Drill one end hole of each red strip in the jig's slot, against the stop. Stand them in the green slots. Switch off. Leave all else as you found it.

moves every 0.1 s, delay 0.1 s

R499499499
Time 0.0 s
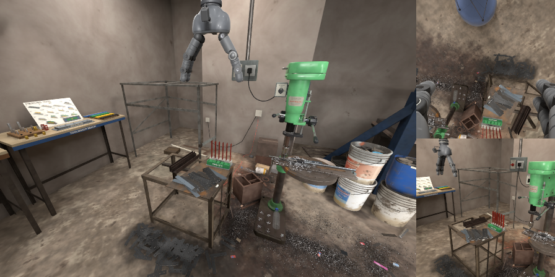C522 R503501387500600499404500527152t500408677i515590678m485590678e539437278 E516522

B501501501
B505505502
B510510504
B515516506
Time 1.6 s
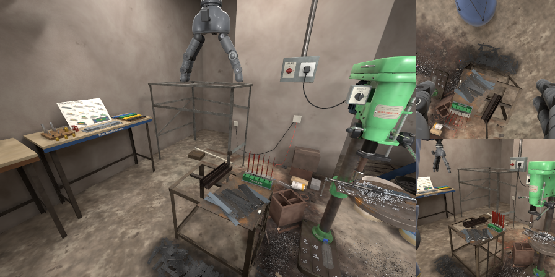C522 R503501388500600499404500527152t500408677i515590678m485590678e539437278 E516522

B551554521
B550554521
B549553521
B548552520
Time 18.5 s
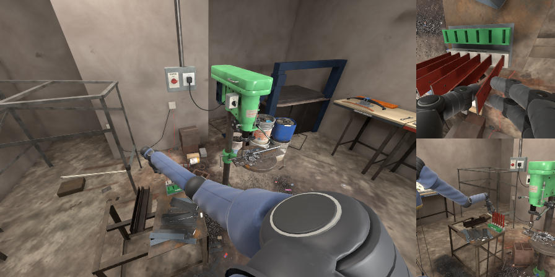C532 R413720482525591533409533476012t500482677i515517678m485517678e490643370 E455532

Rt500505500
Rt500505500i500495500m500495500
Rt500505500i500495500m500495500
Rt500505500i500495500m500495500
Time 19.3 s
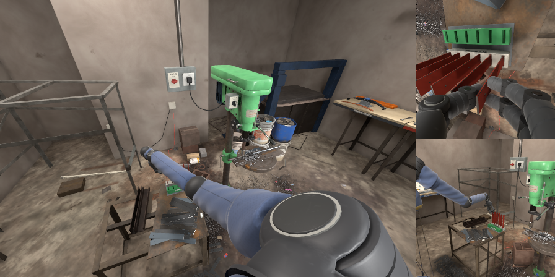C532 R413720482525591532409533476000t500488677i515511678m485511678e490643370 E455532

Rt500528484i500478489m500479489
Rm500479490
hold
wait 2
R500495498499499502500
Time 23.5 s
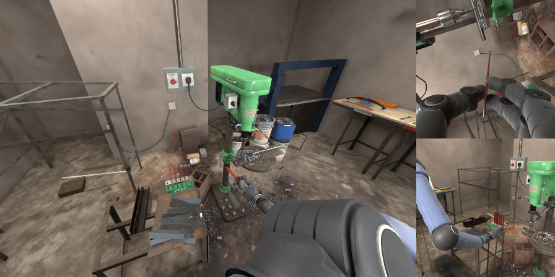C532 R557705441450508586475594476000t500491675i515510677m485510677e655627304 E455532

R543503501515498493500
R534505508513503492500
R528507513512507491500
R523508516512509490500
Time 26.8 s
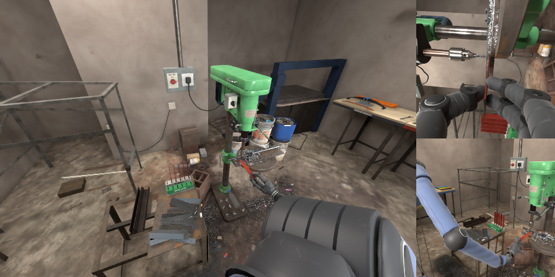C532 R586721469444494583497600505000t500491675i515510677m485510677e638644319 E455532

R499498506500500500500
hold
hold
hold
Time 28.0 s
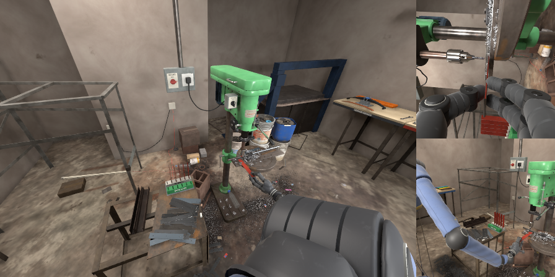C532 R585722470444494583497600504000t500491675i515510677m485510677e637644319 E455532

hold
hold
Rt500514493i500485493m500485493
Rt500502499i500497499m500497499
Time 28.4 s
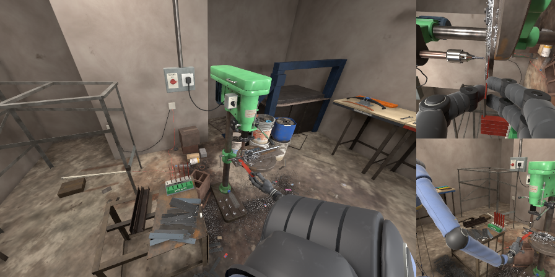C532 R585722470444494583497600504000t500491675i515510677m485510677e637644319 E455532

Rt500499500i500501500m500501500
Rt500498500i500503500m500503500
Rt500497500i500503500m500503500
Rt500495500i500504500m500504500
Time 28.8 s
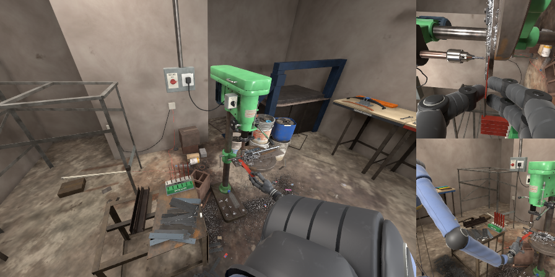C532 R585722470444494583497600504002t500488676i515513678m485513678e637644319 E455532

Rt500494500i500505500m500505500
Rt500495501i500505500m500505500
Ri500502500m500503500
Rm500500501
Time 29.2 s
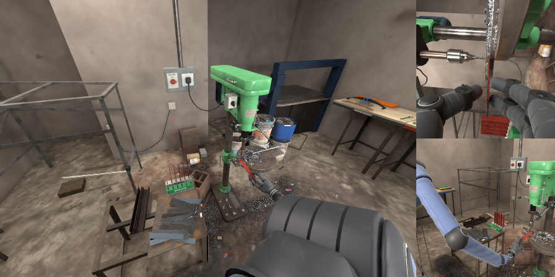C532 R585722470444494583497600505013t500482676i515518678m485518678e637644319 E455532

R500498497t500493500i500506500m500505500
R501498494m500505500
R503498489
R506498481
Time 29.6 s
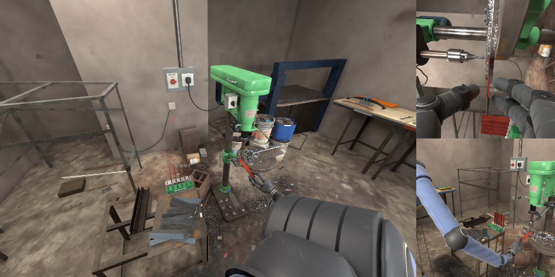C532 R586722469444494583497600504024t500476676i515523678m485522678e638643318 E455532

R509497474
R509493469
R505485472500502500500t500498500i500502500m500502500
R495473481500504500500
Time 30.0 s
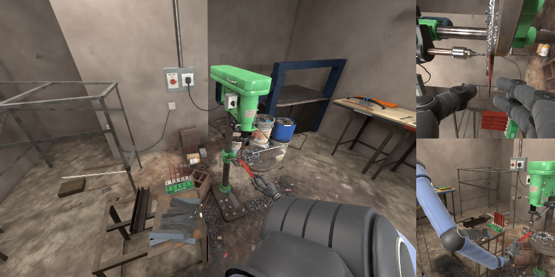C532 R589720458445495583497600504026t500475676i515524678m485523678e646638310 E455532

R485462491500505500500m500502500
R478455498500506500500
R475451501500507500500
R473449503500507500500
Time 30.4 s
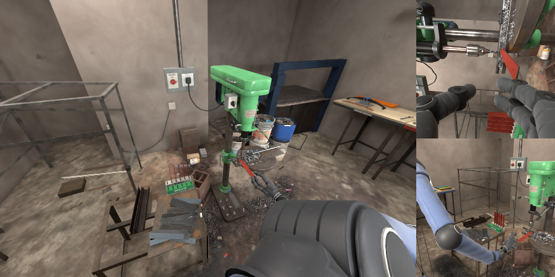C532 R583704455452496588498600503030t500473676i515526678m485525678e655626309 E455532

R473449503500507500500
R473449503500508500500
R473449503499508500500
R473449503499507500500
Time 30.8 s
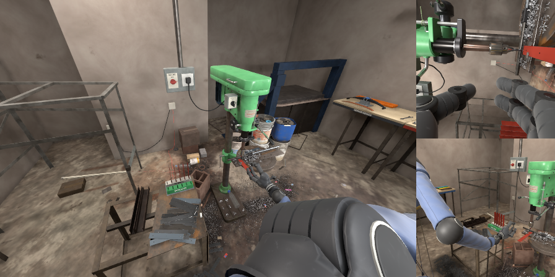C532 R572683457462497593499600502030t500473676i515526678m485525678e659617311 E455532

R473449503500507500500
R473449503500507500500
R473449503500508500500
R473450503500508500500
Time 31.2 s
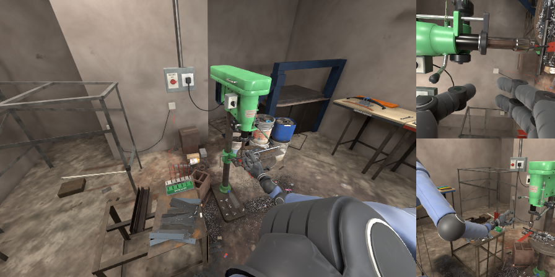C532 R561662459472499596499600501030t500473676i515526678m485526678e659614313 E455532

R473449503500507500500e493503515
R474449503499507500500e492502519
R476450505500507500500e491502521
R481454509500505500500
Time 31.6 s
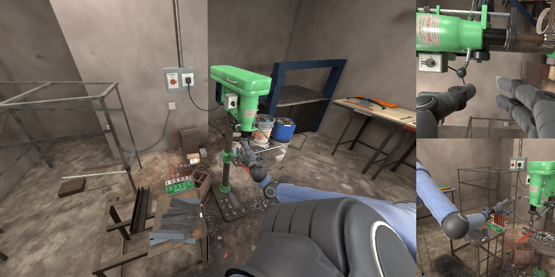C532 R550641460483500599500600500030t500473676i515526678m485526678e656615321 E455532

R487458515500503500500
R493461520500502500500
R498463522
R500464523e501480517
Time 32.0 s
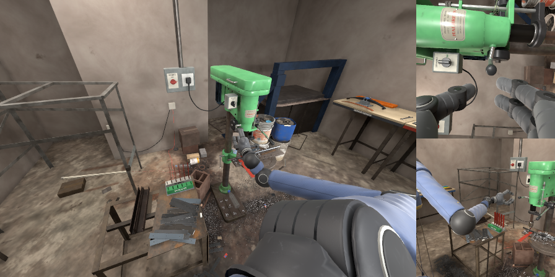C532 R546624468488501599500600499030t500473676i515526678m485526678e654612329 E455532

R500464523e501480516
R499463524e500483515
R500464524e499486513
R500465523e498487513
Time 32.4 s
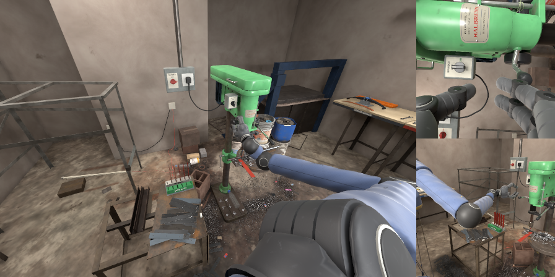C532 R546609479488501599500600499030t500473676i515526678m485526678e654604336 E455532

R500469520
R500474515
R500482509
R500491503
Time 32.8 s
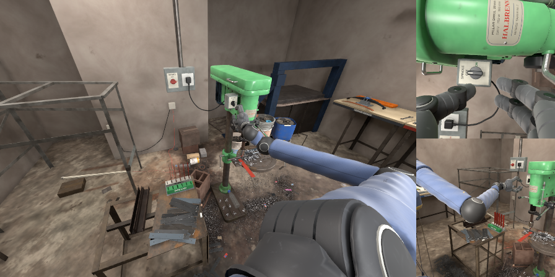C532 R546598487488501599500600499030t500473676i515526678m485526678e653600340 E455532

R500496499
hold
hold
hold
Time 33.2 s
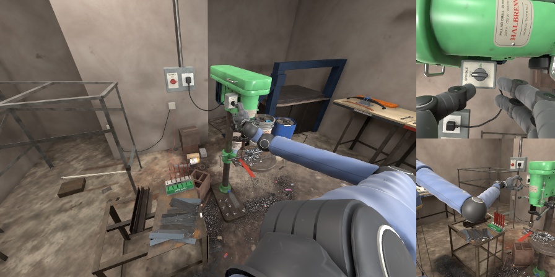C532 R546597488488501599500600499030t500473676i515526678m485526678e653600340 E455532

hold
hold
R500499497
hold
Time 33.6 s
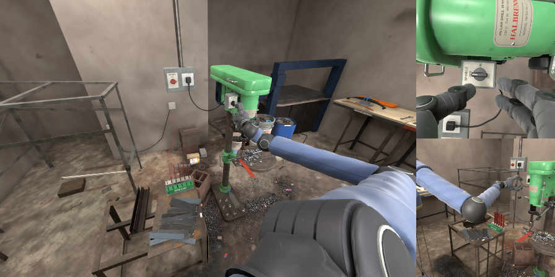C532 R546597488488501599500600499030t500473676i515526678m485526678e653600340 E455532

R500498498
hold
hold
hold
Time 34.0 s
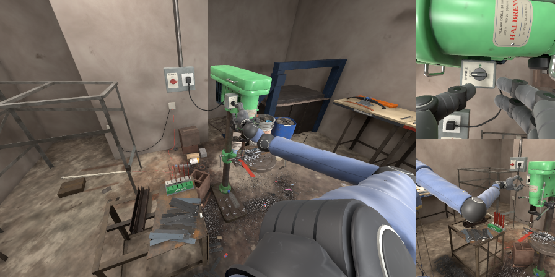C532 R546597488488501599500600499030t500473676i515526678m485526678e653600340 E455532

hold
hold
R498498505
R495498513
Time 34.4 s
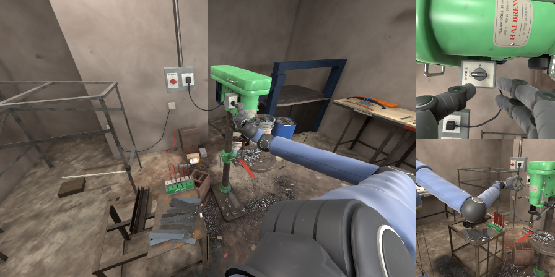C532 R546597488488501599500600499030t500473676i515526678m485526678e652600341 E455532

R492497520
R491497523e492484521
R492497522e492484520
R493497519e492485518
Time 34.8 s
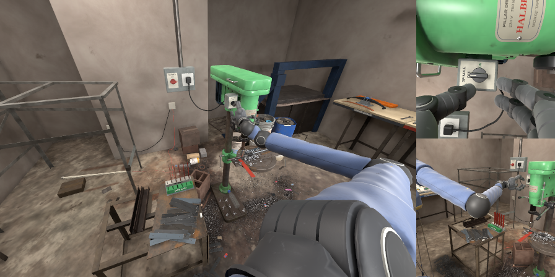C532 R543597497487500599500600500030t500473676i515526678m485526678e649594349 E455532

R495497516e493487515
R497497513e494488513
R501498509
R504497505
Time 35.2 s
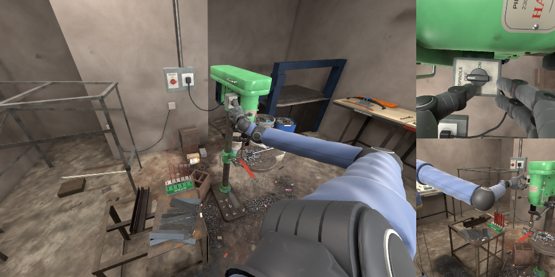C532 R541597504487500599500600499030t500473676i515526678m485526678e646589355 E455532

R507495502
R509494501
R510494502
R511496502t500498501
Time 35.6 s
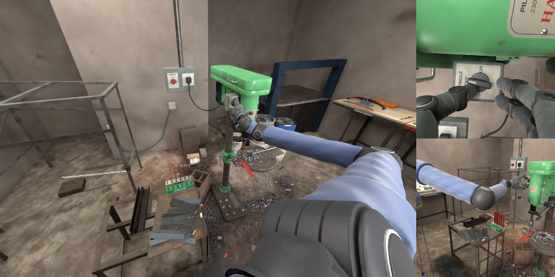C532 R544596506487501599500600499029t500474676i515526678m485526678e647591353 E455532

R510498501t500498501
R509500501
R507501500
R505501500t500501500
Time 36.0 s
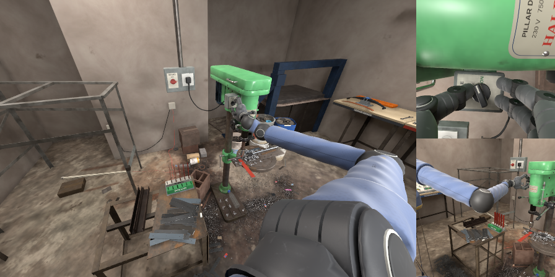C532 R547596508488501599500600499032t500471677i515526678m485526678e648593351 E455532

R503499499t500501500
hold
R500498498t500502499
hold
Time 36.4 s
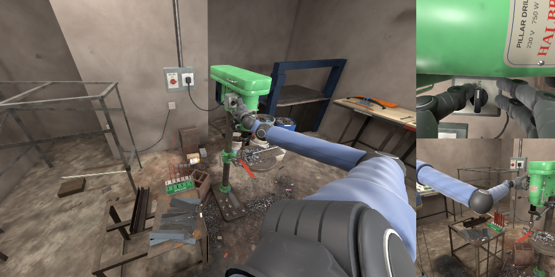C532 R548596508487501599500600499031t500472677i515526678m485526678e648593351 E455532

hold
hold
hold
hold
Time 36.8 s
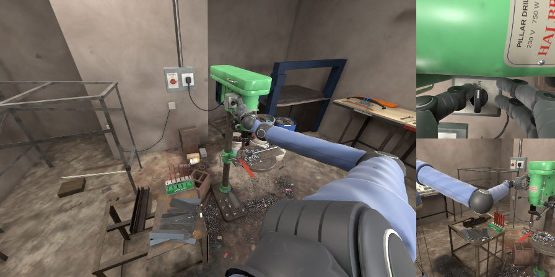C532 R548596508488501599500600499031t500472677i515526678m485526678e648593351 E455532

hold
R501498493
R502497486t500501500i500498500m500498500
R504497475t500505498i500497499m500496499
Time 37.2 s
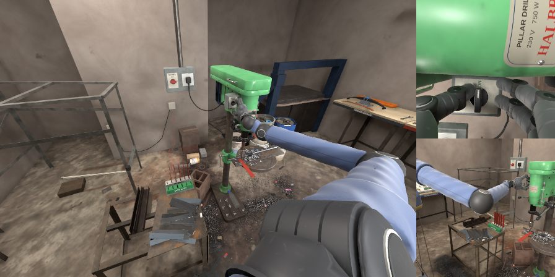C532 R549597506488501599500600499031t500472677i515526678m485526678e649595349 E455532

R504498465t500513496i500491497m500491497e511516475
R505501456t500519493i500486495m500486495e513519468
R505504450t500498502i500501501m500502501e514520463
R507508448501499500500e514521459
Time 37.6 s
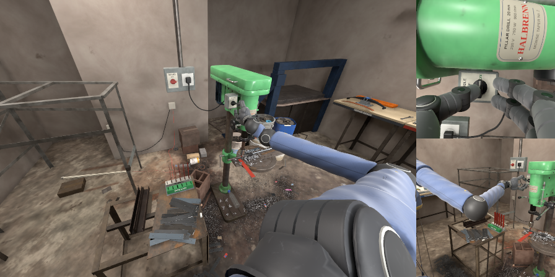C532 R551597491488501599500600499006t500487672i515516674m485515675e654603336 E455532

R510512452501498500500e514520456
R518518463502497501500e513518454
R527524474502496501500t500498500
R536531485503495501500
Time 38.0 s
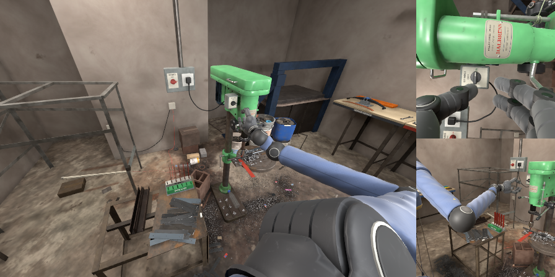C532 R557604474485500599499600500025t500476677i515523678m485523678e660610317 E455532

R541535491504493501500
R544536495504493501500e505518456
R544536496504493501500e493538454
R544537496504493501500e487543457
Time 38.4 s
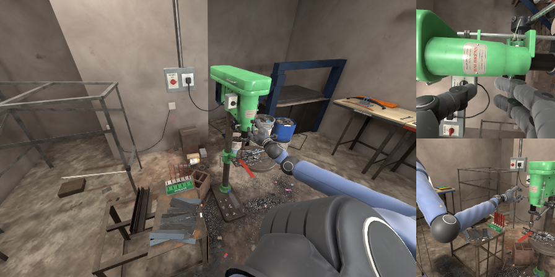C532 R574618471476495597498600505026t500475677i515523678m485523678e661620298 E455532

R543538495504493501500e492525468
R543537496503493501500e498508480
R543537497503493501500e500504488
R544537497504493501500
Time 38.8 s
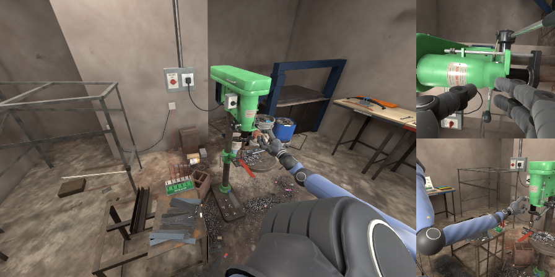C532 R593635470466489593495599510026t500475677i515523678m485523678e659627287 E455532

R542536497504493501500
R541535497503493501500
R539534499503494501500
R531528505503495501500
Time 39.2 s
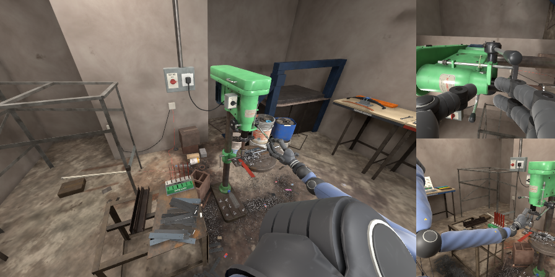C532 R611650469457483589492599514026t500475677i515523678m485523678e657629286 E455532

R520520512502496501500
R507510520501498500500
R497503526501499500500
R492496527
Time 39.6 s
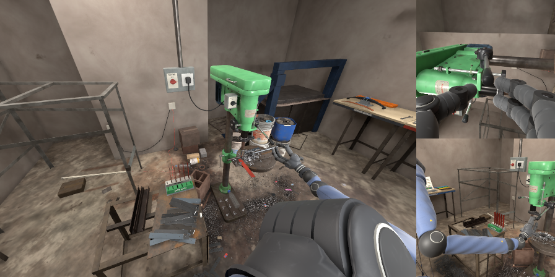C532 R618658475452480586490598517026t500475677i515523678m485523678e653633296 E455532

R491495523
R493495516
R495495510
R497496505
